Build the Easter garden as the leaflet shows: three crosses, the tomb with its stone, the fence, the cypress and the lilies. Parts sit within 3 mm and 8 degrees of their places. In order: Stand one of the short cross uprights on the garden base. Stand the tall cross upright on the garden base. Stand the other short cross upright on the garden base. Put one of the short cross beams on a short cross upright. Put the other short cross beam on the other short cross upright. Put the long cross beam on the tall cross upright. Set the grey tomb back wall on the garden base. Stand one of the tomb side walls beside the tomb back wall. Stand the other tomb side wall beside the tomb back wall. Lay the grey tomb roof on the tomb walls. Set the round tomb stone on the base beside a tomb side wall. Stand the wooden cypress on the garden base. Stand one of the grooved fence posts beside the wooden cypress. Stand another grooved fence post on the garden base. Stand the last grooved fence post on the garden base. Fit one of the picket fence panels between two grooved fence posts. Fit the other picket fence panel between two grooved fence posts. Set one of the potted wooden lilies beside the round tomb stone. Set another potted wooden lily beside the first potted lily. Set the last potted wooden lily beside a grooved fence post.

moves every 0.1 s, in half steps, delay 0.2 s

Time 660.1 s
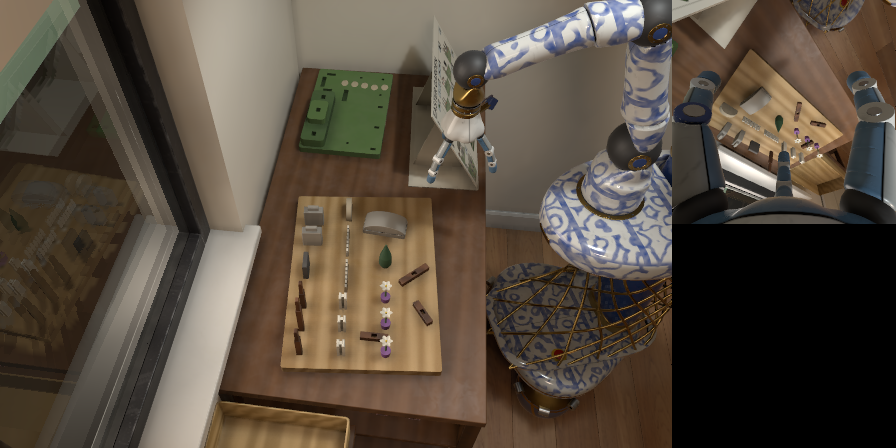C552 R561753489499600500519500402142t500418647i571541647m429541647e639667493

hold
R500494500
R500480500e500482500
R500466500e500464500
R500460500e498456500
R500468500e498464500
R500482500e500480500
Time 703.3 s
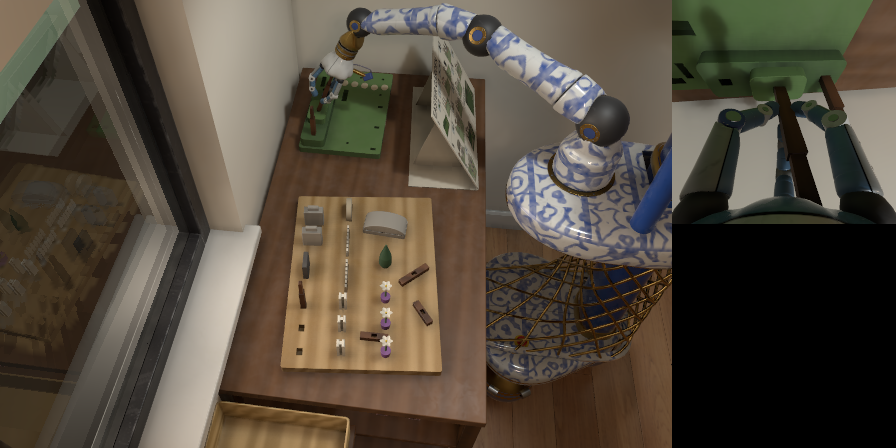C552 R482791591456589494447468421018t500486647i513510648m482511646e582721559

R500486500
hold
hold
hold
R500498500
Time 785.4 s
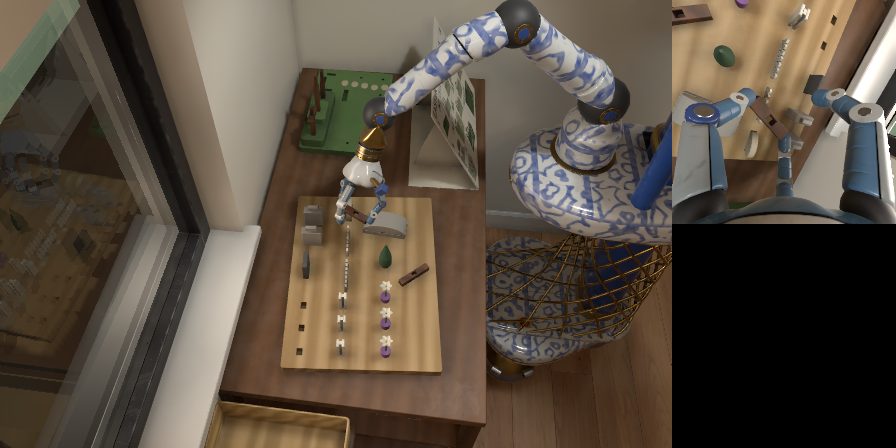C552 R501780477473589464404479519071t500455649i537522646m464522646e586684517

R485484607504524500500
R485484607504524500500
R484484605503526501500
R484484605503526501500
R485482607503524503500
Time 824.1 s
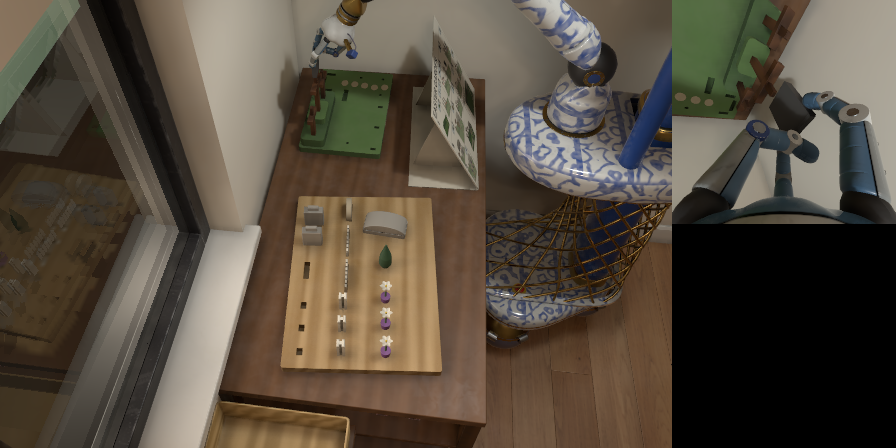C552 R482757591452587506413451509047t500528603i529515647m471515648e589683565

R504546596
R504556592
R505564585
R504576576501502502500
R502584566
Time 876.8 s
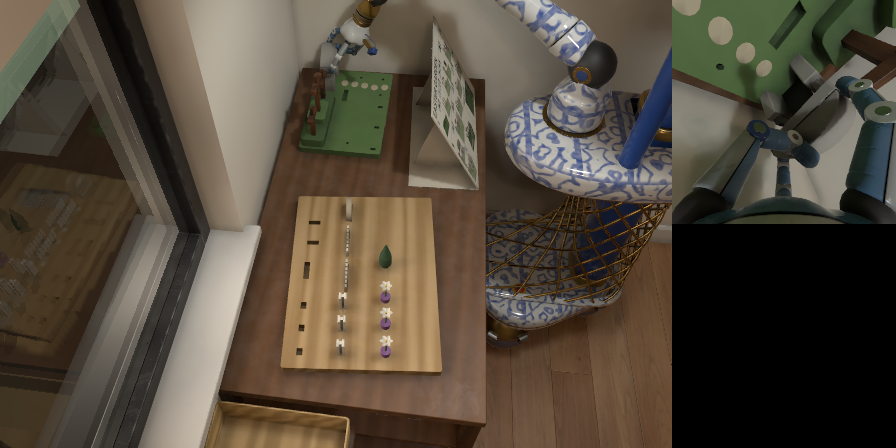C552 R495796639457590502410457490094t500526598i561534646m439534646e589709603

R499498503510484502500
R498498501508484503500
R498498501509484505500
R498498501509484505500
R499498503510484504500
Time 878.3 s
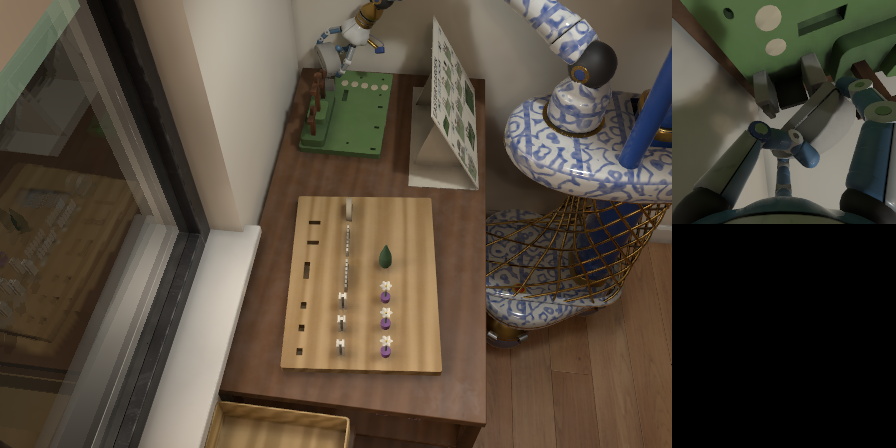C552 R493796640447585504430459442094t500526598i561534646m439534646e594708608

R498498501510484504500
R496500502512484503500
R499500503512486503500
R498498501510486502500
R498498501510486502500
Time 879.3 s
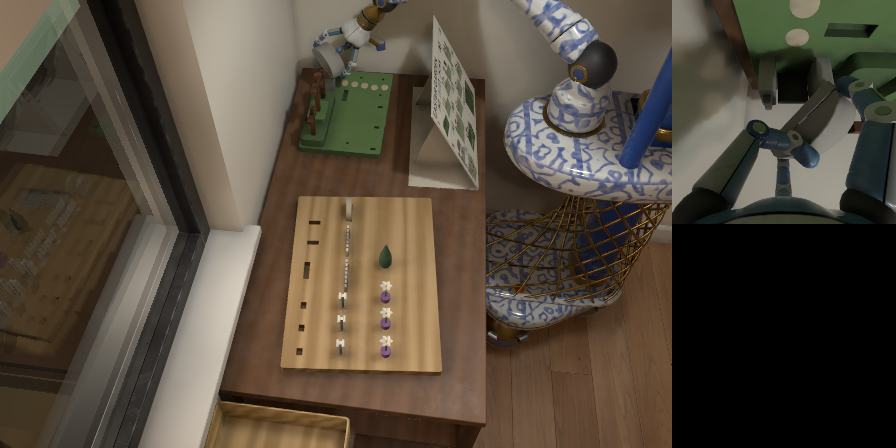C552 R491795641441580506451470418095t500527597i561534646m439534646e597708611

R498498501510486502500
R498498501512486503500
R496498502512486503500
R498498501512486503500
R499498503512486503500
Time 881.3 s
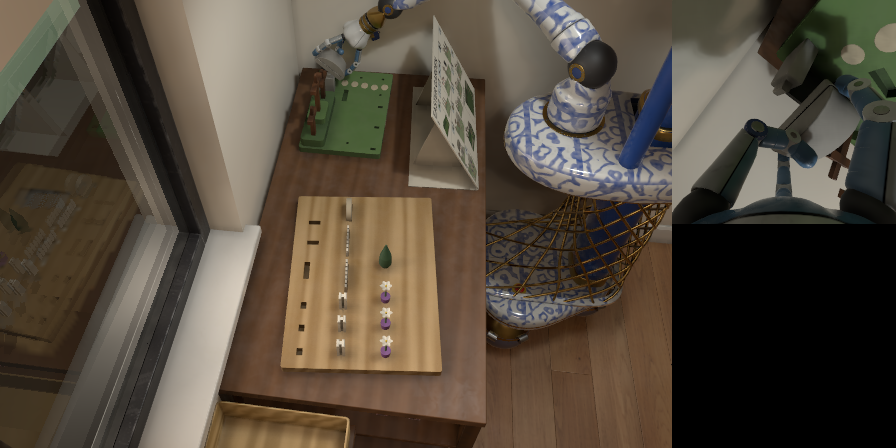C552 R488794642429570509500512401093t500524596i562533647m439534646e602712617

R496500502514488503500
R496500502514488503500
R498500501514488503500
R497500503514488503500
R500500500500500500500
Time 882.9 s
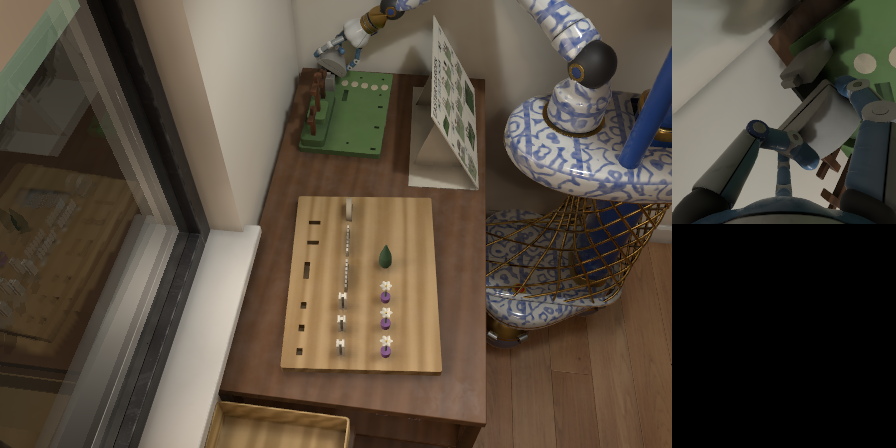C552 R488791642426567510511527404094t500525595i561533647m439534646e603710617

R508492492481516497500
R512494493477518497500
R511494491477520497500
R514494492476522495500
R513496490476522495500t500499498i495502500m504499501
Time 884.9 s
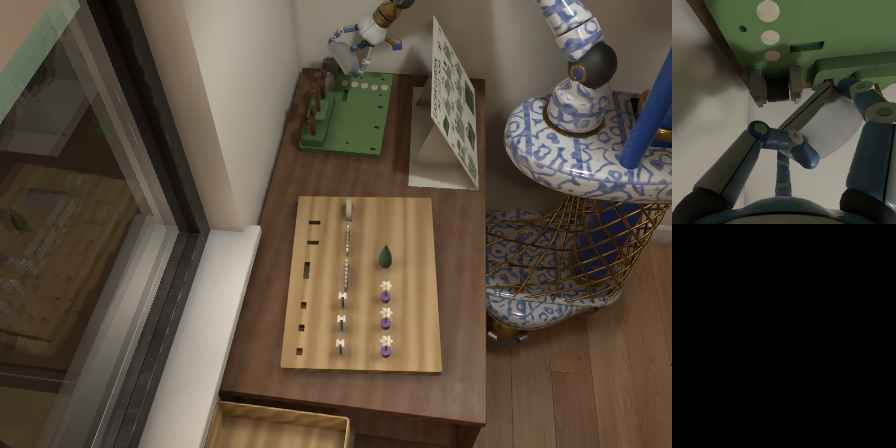C552 R504788631443582507440464429095t500526596i561536645m439533647e604692605

R517522489482524494500
R518524490482526494500
R517526489482526494500
R515526489484526494500
R513528490484526494500
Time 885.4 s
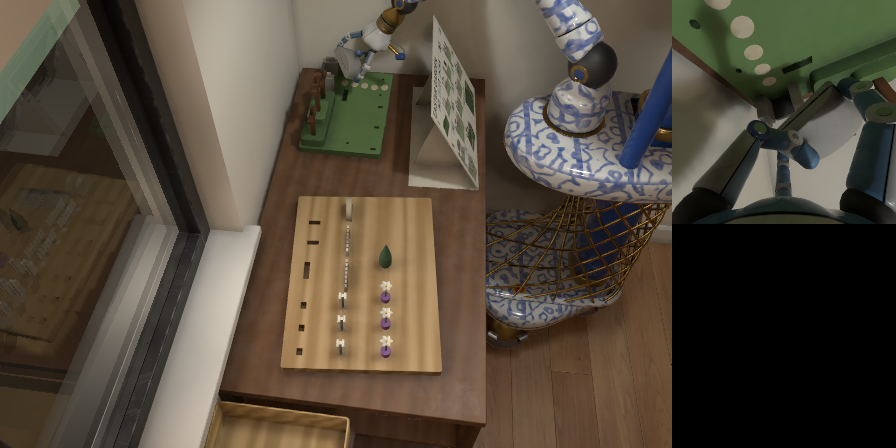C552 R508793628448585506424457452095t500526596i561536645m439533647e602691602

R513528490484526494500t500501502i496497501m503500499
R512530493484528494500i494494503m504501499
R510530493485528495500t500501503i491493503m505502499
R507528495485528495500t500501501i488494503m509502500
R506526498487526495500t500499497i485497502m512500501
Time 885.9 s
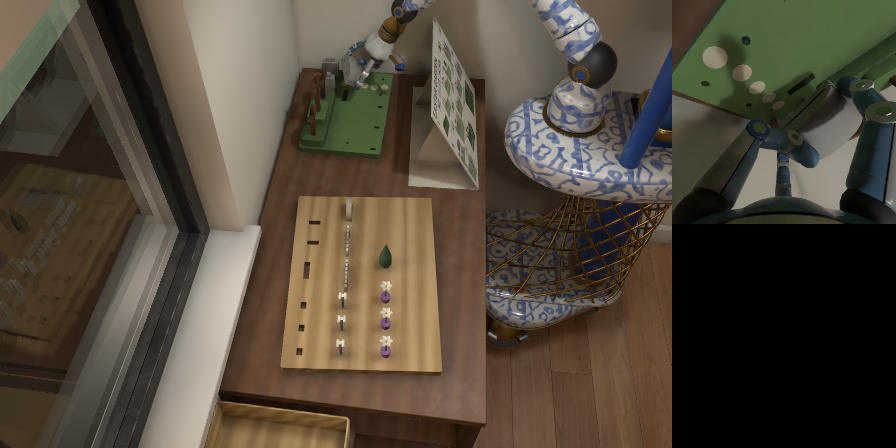C552 R512801626454589505413456479096t500527598i562534646m438534646e598692600

R504526498490520496500t500497500i484501501m516497502
R502526499492516497500
R500526500
R499522498
R500512500
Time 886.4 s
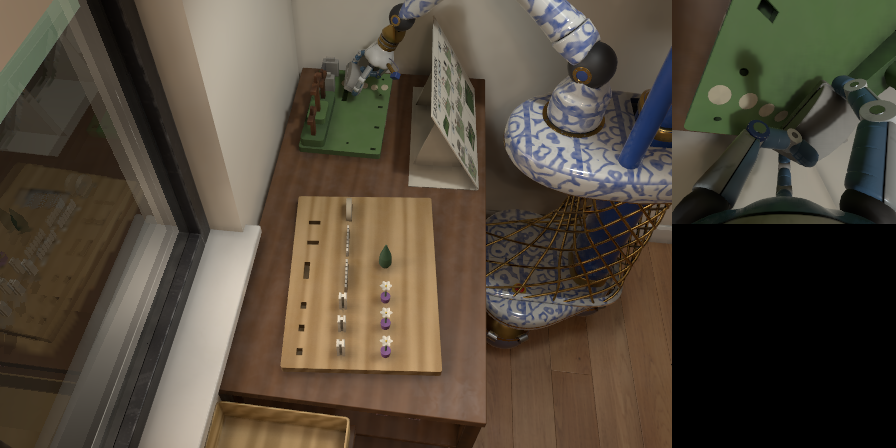C552 R513809625459591504409459502093t500525599i559531647m438536645e594696599

hold
hold
hold
hold
R500502500
R500506500
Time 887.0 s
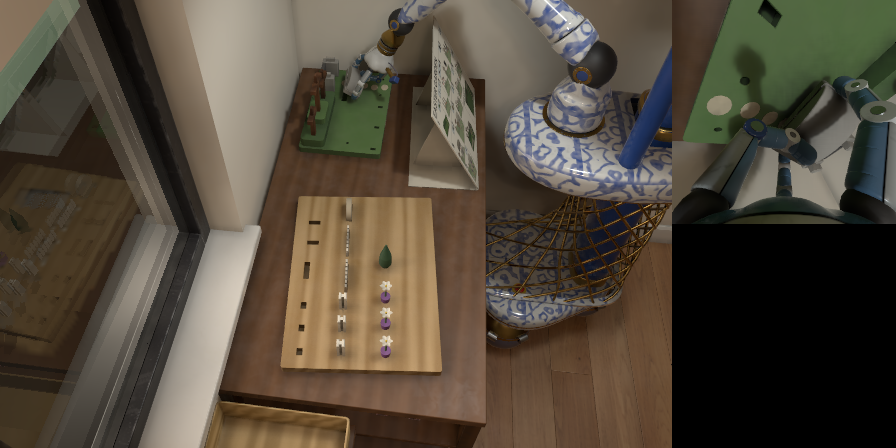C552 R513812625459591504409459503093t500524599i560532647m438536645e593698599

R500510500
R500510500
R500510500
R497506499
R494504500
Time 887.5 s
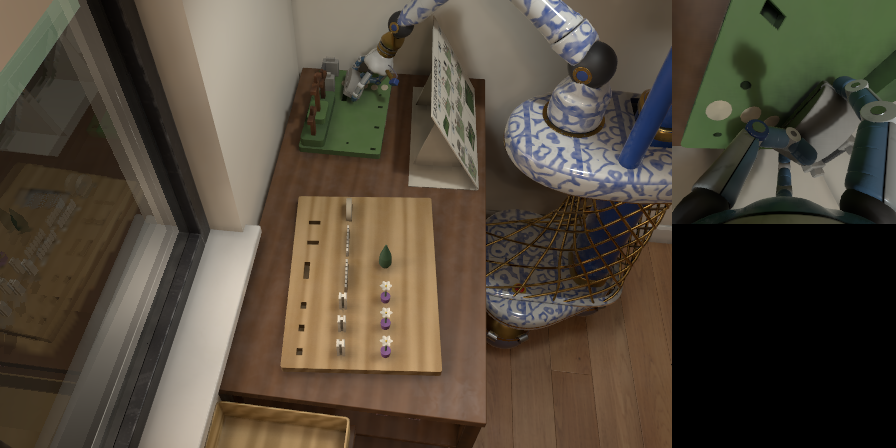C552 R513814625459591504409459503093t500524599i560532647m438536645e592699600

R494504500
R494504502
R494504502t500502495i498502499m507495503
R494504502t500502492i496504499m509492504
R496504500i495505498m510492503
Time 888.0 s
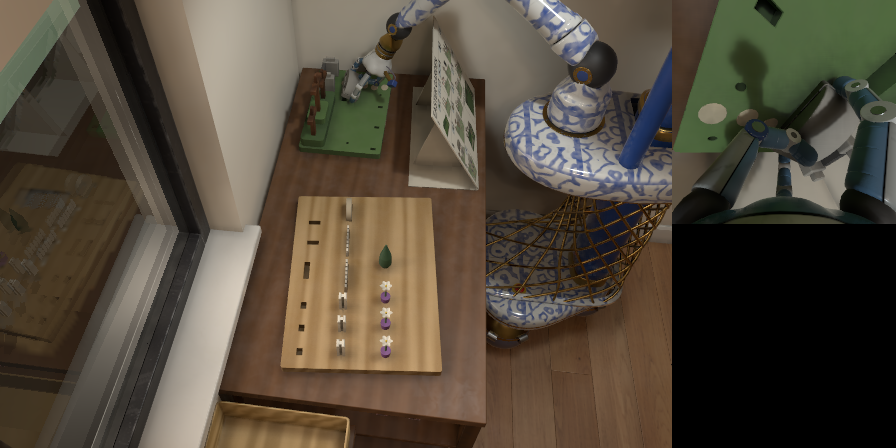C552 R512815625459591504409459503094t500525598i560532647m438536645e591701600

R497504499t500501501i492503499m514492502
R496506500t500501506i489500501m515497501
R496506502t500501507i485495503m515502501
R496504502
R498502501
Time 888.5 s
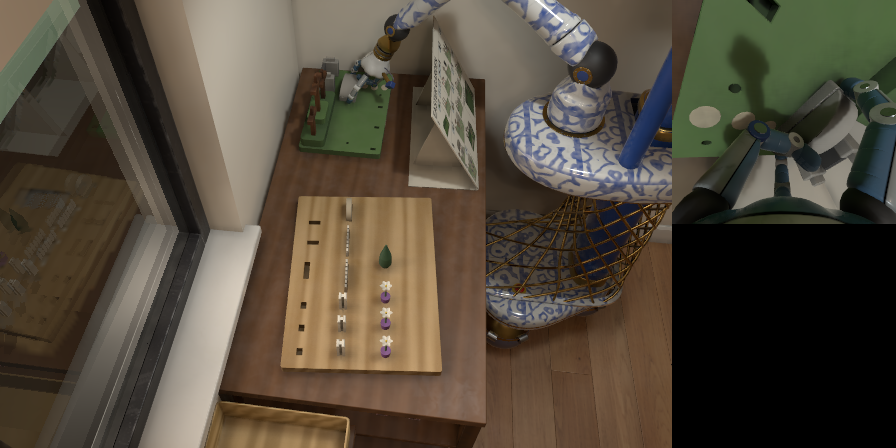C552 R511817626459591504409459503095t500527596i562538644m441529647e590703600

R497502499t500500502i494496502m501504499
Rt500499499i490494503m501505499
R500500500i490494504m503505499
Rt500499498i489495504m507503500
Ri486495503m510500501
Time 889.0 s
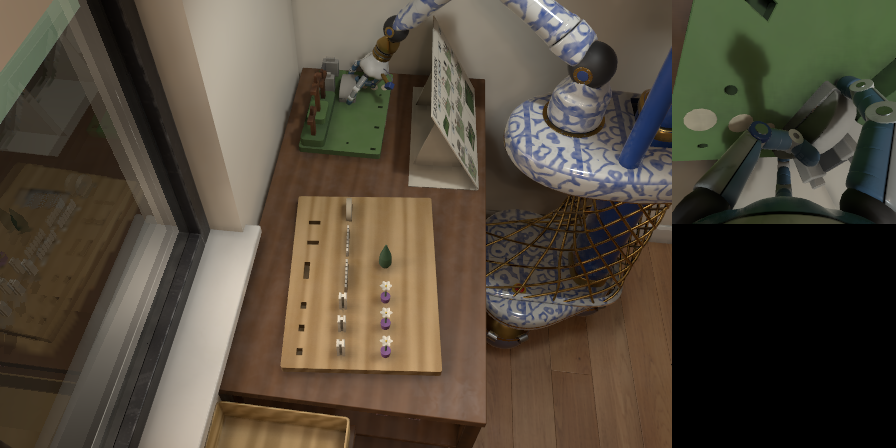C552 R510817626459591504409459503096t500527598i561534646m438535646e590704600

Ri484495502m513496502
Rt500500501i493499504m504501503
Ri493498504m507500504
Rt500501502i493498504
Ri497499503m504501503
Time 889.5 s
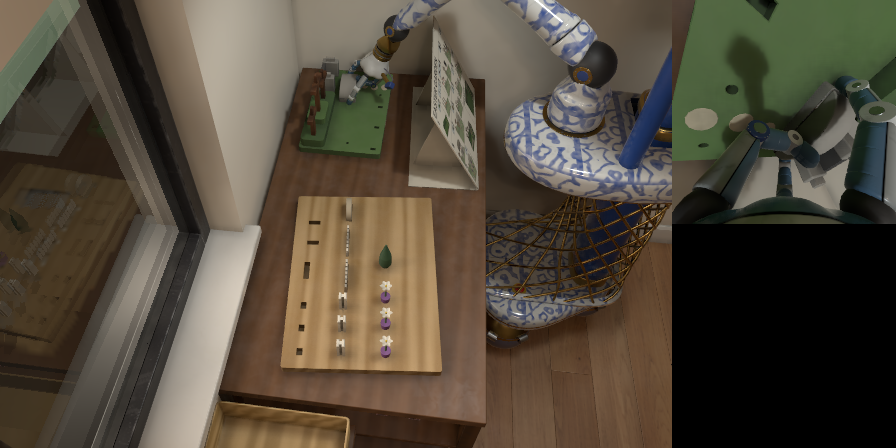C552 R510817626459591503409459504097t500527598i561535648m438538646e590704600

Rt500501502i501501501m500503501
Ri507503498m494505498
Rt500499498i513506495m489506495
Ri514506494m489504495
Ri510504495m496500499
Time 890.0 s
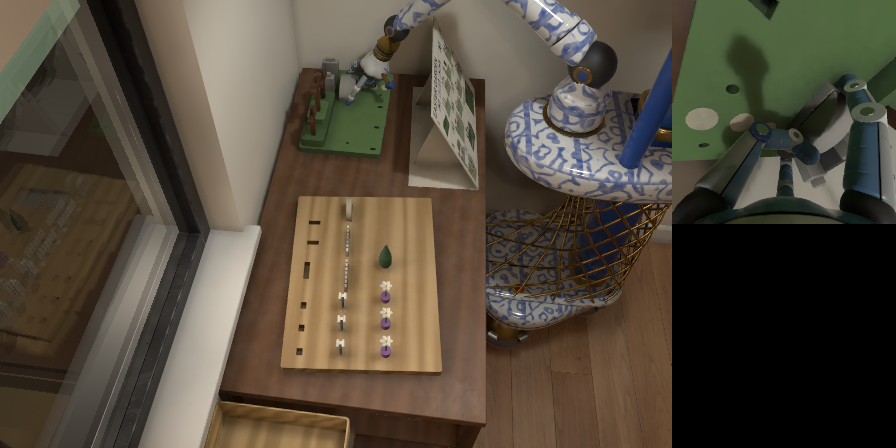C552 R510817626459591503409459504104t500528600i566537649m436542648e590704600

Rt500499498i499500499m501497501
Rt500500499i494498502m503496502
hold
R500500500t500500501
Rt500500501i498500501
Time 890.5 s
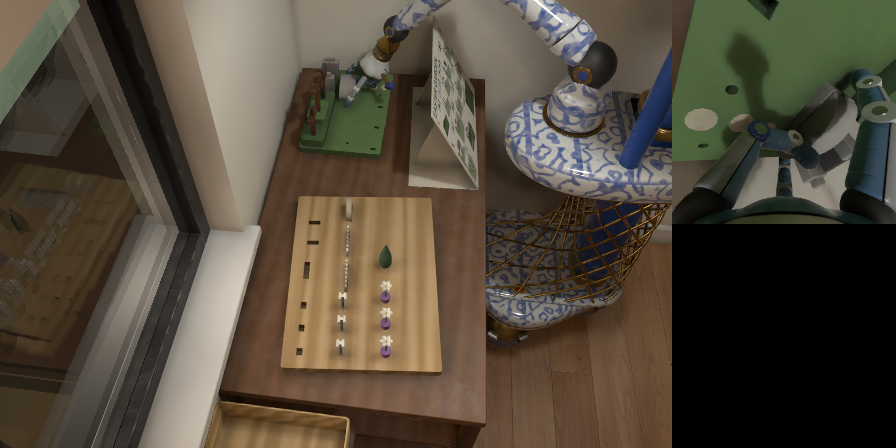C552 R510817626459591504409459503111t500526597i572541646m430541646e590704600

R500500500499498498500t500500501
R499498503499496498500t500501501
R499498503499494498500t500501502
R501498502499494498500t500501502
R499498503499494498500t500500501
R500500504498494496500t500499498
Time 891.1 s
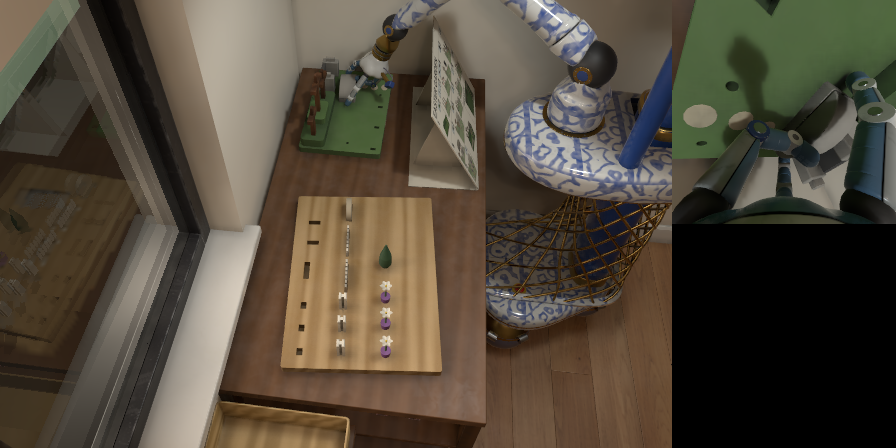C552 R510817626460592502408460501109t500527599i570540647m431540646e590704601

R501500502498494496500
R499498503t500499498
hold
hold
hold
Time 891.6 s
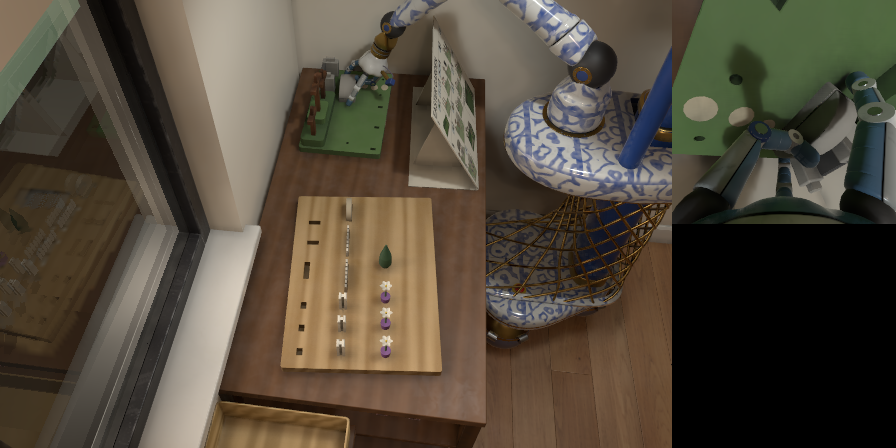C552 R510817627462593500407462497109t500527597i570540647m431540646e590705602

Ri499499499m504497500
hold
Rt500501501i498499499m504497500
Ri496498500m505497500
Rt500501502i495497500m506497500
Rt500501502i494497500m505497500
Rt500500501i494497500m505497500
Rt500499498i492496501m506497501
Rt500498498i490495501m508497501
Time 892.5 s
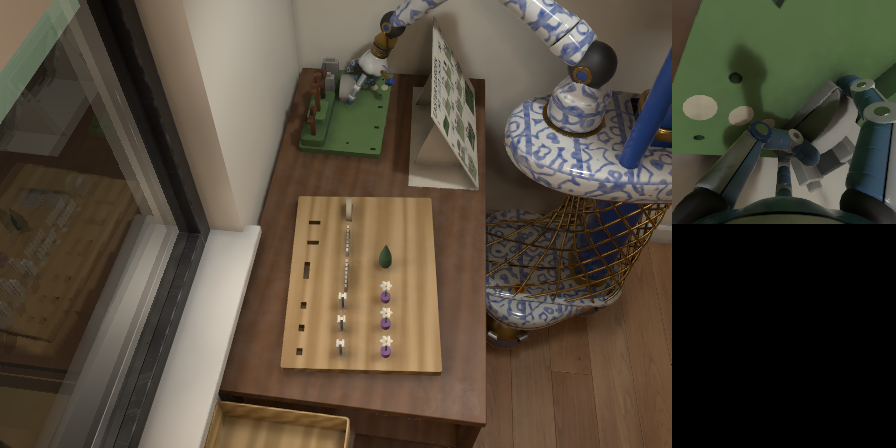C552 R510817627462593500408462497098t500528600i563536646m439534646e590706602

Rt500498499i487495502m510497501
Rt500499498i484495502m513497501
Rt500500499i482496502m515498502
R502498499i481497502m517499502
R500486500
R498468501
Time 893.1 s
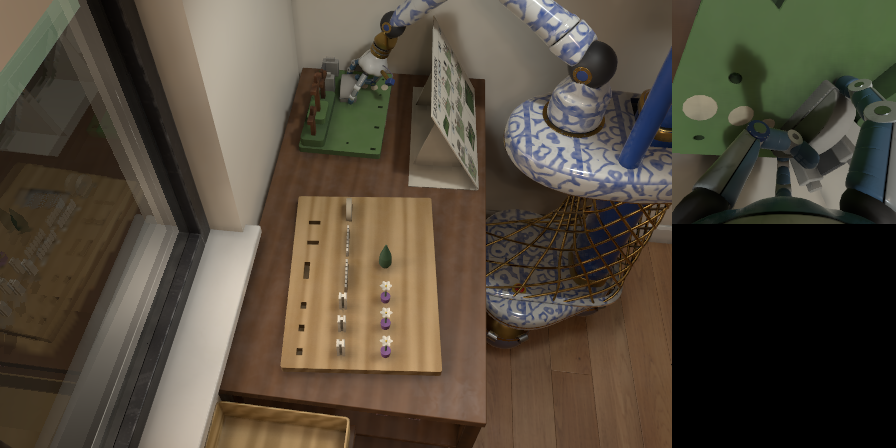C552 R510817627462593500408462497094t500526597i561533646m440533646e590705602

R497442503
R494424507
R486412513
R479410517500502500500
R471422523499504503500
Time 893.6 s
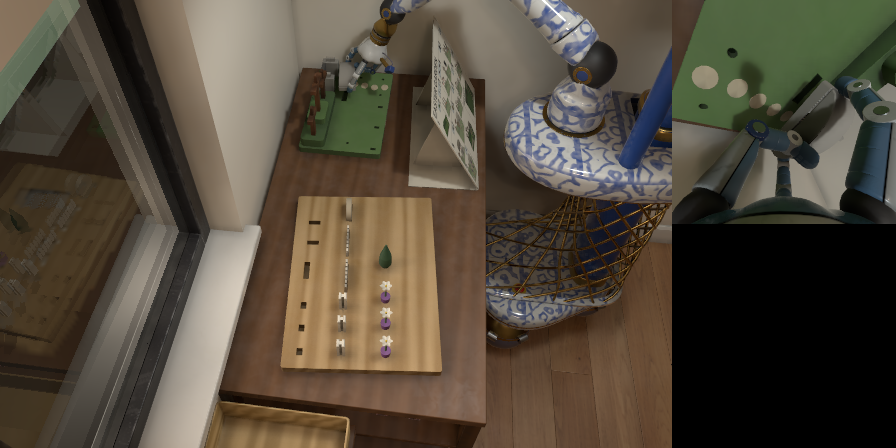C552 R509804628462592500408462497094t500526597i560533646m439534646e592699600

R464440528499504503500
R459470532499504503500
R460498534502504504500
R469522528502504504500
R478532520
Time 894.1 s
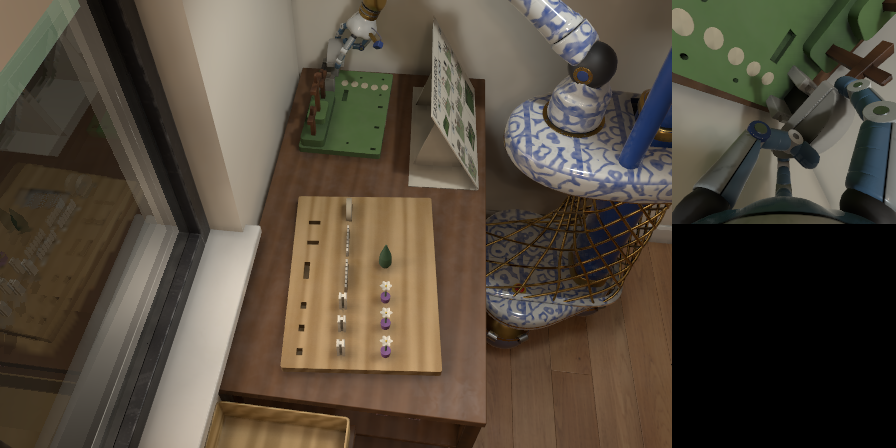C552 R500789635461592500408461500094t500526597i560533646m439534646e592699598

R487532510
R495526504
R500514500
R500504500501502502500
hold
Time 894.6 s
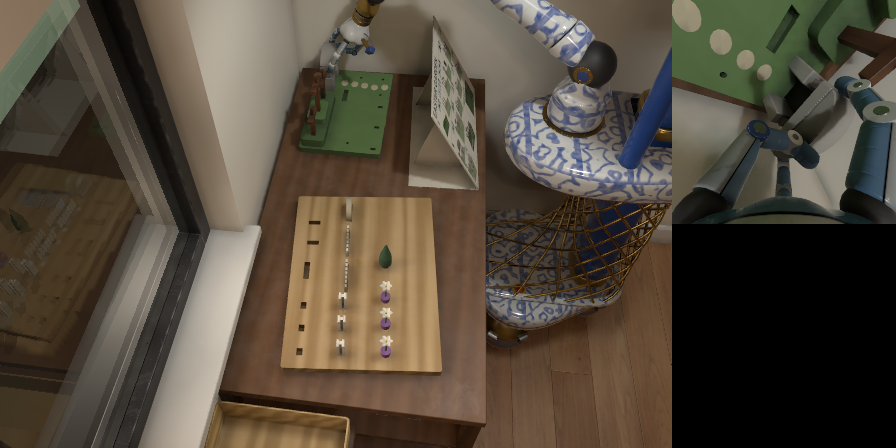C552 R496797638460592501408460501094t500526597i560533646m439534646e587709600

hold
hold
R500500500
R497504499498502501500
R496506495
R496506495498502501500
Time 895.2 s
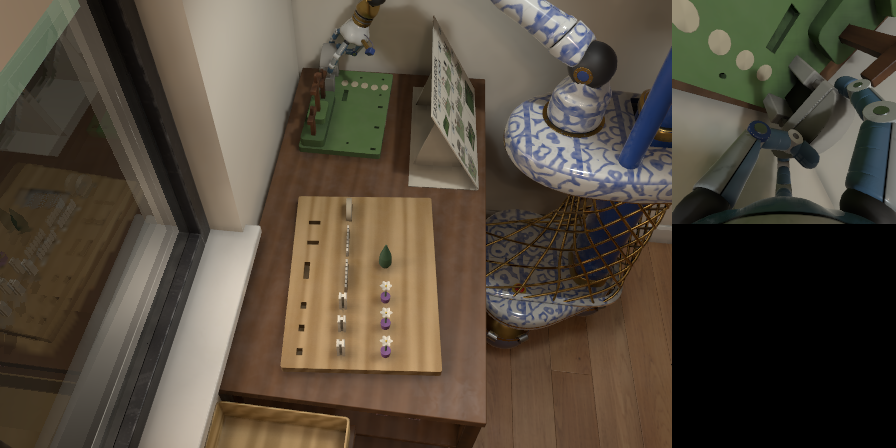C552 R496797638459591502409459502094t500526597i560533646m439534646e587709600

R496506495500502500500
R495506498500504500500
R494506496
R497506497498502501500
R499506498
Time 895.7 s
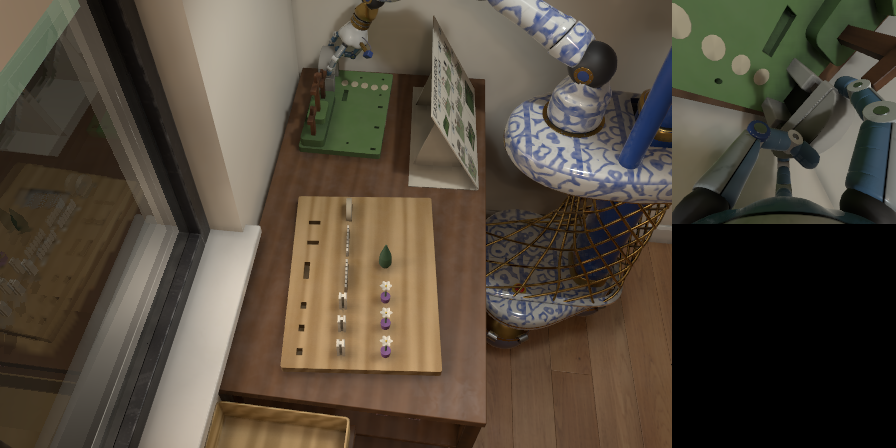C552 R494799637459591502409459505094t500526597i560533646m439534646e586710600

R500508500
R499508498
R499508498
R502508499
R500510500
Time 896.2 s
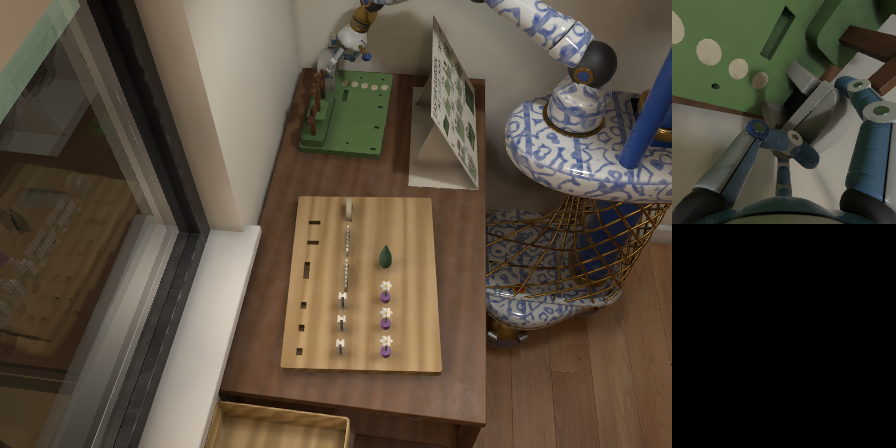C552 R494801637459591502409459506094t500526597i560533646m439534646e585712600

R500510500
R500508500
R500506500
hold
R500502500
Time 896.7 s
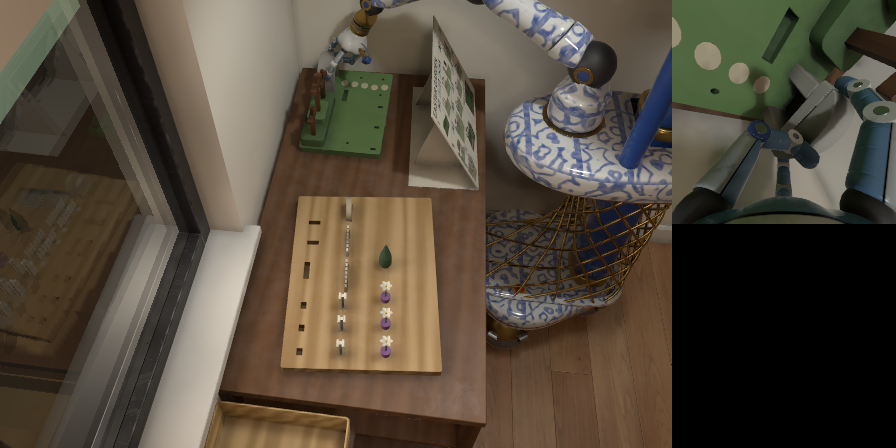C552 R494803637459591502409459506094t500526597i560533646m439534646e585713600

R500502500499500498500
hold
hold
Rt500501501i504503500m500500502
Rt500501502i504502500m502499503
Rt500501502i504502500m504498503
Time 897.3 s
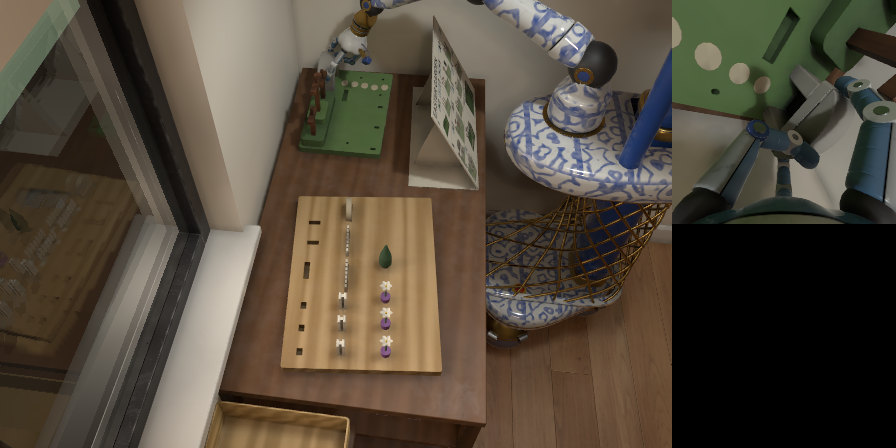C552 R494804637459591502409459506094t500526597i561533646m439534646e585713600

Rt500501502i504502500m503499503
Rt500500501i502501500m499501501
Rt500497499m495504499
Rt500495502i499499500m489507496
Rt500494504m491505497
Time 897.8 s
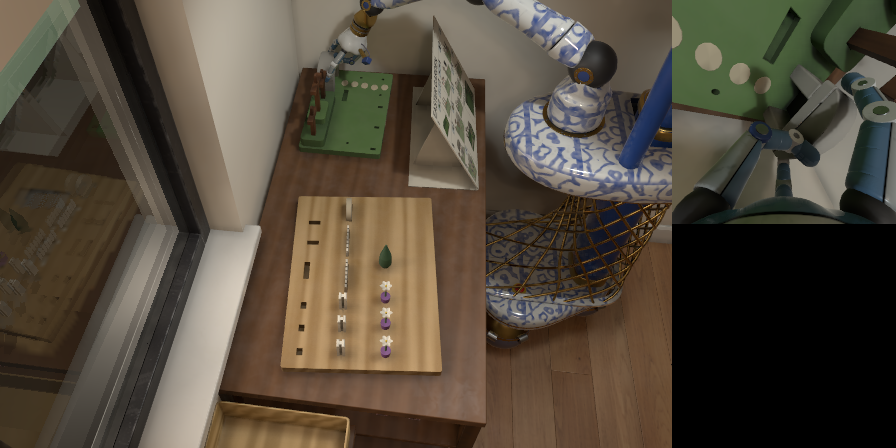C552 R494804637460591502409460506100t500527599i567537646m438535649e585713600

Rt500499497i499500500m496502498
Rt500502493i499501500
Rt500504493m501500500
Rt500503499
Rt500502502
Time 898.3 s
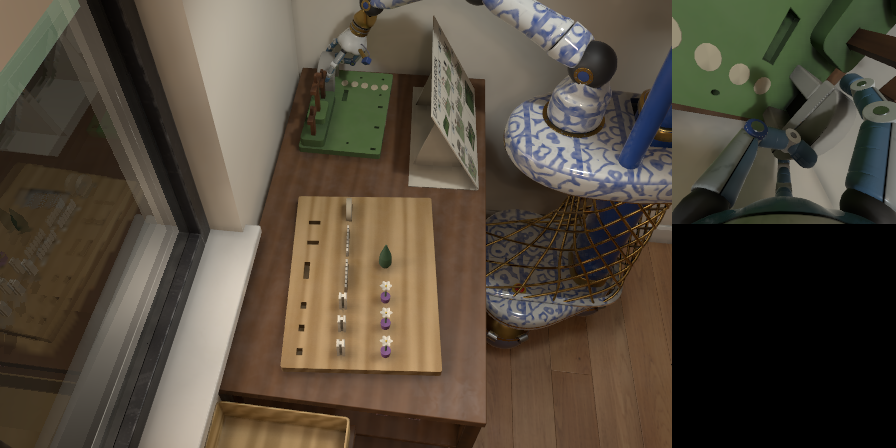C552 R494804637460592502409460506103t500524595i565536646m430540646e585714600

R506492500t500501503
R513486499501500502500t500501503
R518478497t500501503
R524472494t500501503
R529464486t500500501
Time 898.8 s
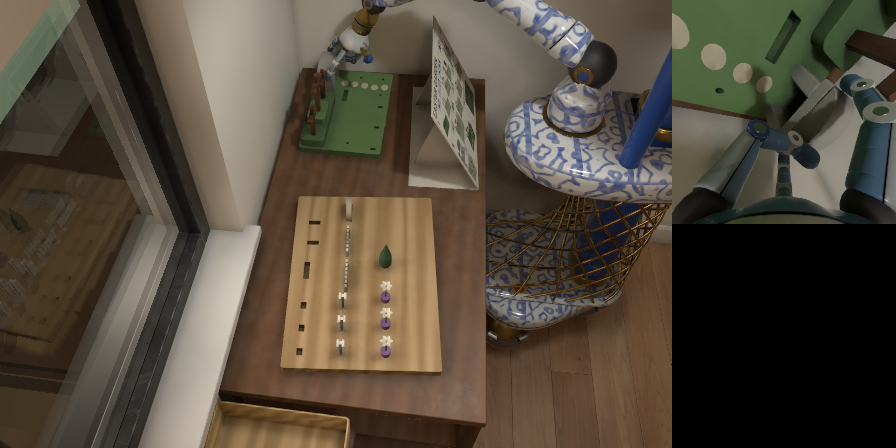C552 R496802637459591502409459506105t500527597i565537646m430540646e586711600

R528456475499500498500t500499498
R519458453500500496500
R508468431500500494500t500499498
R501480410500500494500
R500490398500500494500
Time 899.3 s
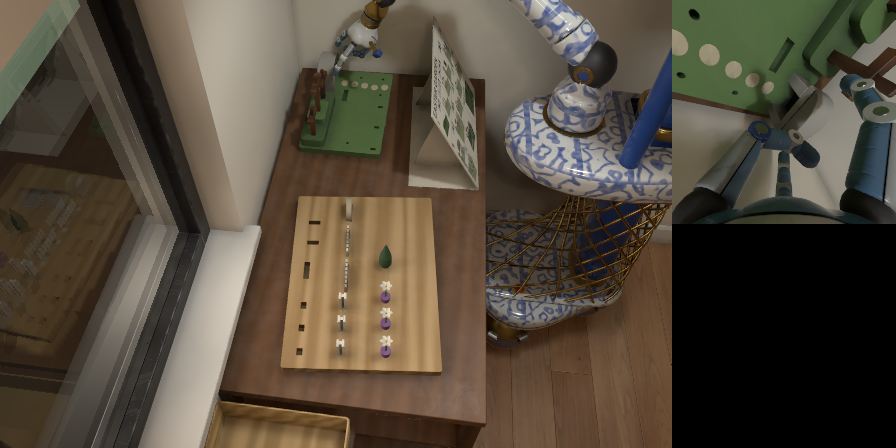C552 R502792629460592502409460506105t500527597i565537646m430540646e591698597

R502498393499500492500
R500502392499500492500t500500501
R501506393499498492500
R502508391500498494500t500501501
R501506393500500494500t500501501
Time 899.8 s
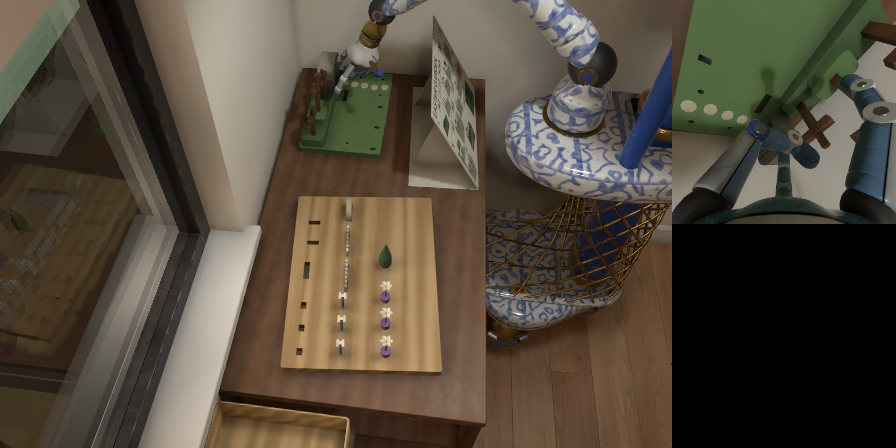C552 R502791602465594502406465506105t500526597i565537646m430540646e590688581

R500506392499500492500t500501501
R500506392499500492500t500501502
R502506393500500494500t500500501
R502506393501498493500t500499498
R500506392501498493500e492506430
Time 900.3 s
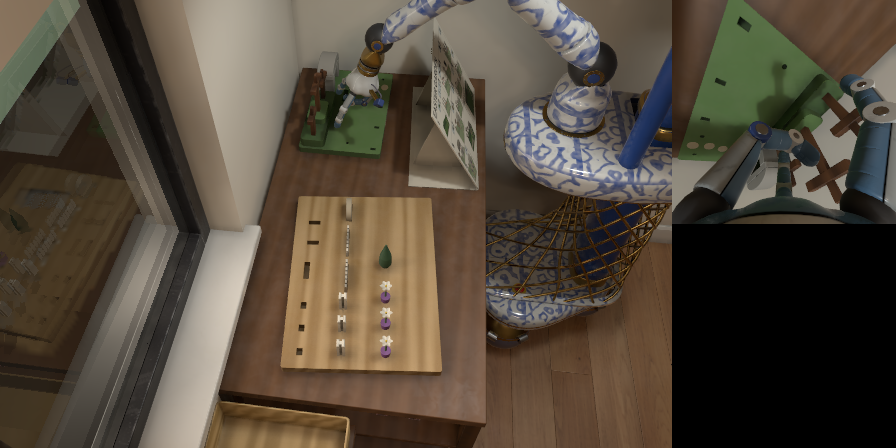C552 R503793573471596502405471506106t500528600i565537646m430540646e587685565

R500506392500500494500t500499498e493508431
R501506393500500494500
R501506393500500494500
R500506392500500494500
R500506392500500494500
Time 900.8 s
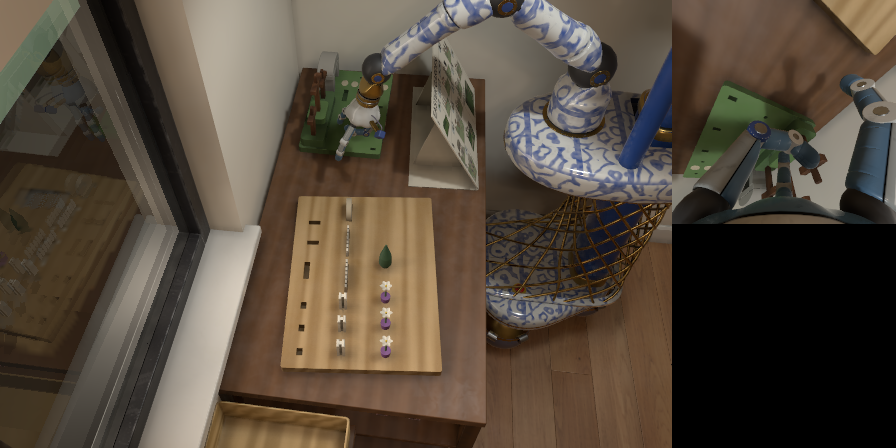C552 R503795544477597502403476505105t500526597i565537646m430540646e585687547

R501506393500498494500t500500501
R501506393500498494500t500501501
R502506397500500494500t500501501
R502508412498500494500t500501502
R500510433
